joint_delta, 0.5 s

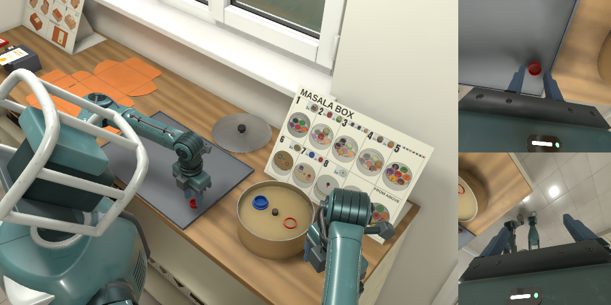R joints 115 49 -92 98 -71 105 -129, 442 -238 290, 0 0 -100, 0 -100 0, 110. L joints 63 66 -74 124 76 -89 78, 362 263 41, 0 0 -100, 37 -93 0, 37. Torso joints 396. Base. Camera 86 -553 1035, 31 65 -69, 90 -43 0

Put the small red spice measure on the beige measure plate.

R500500500500500501500500 L504499470493486524501500
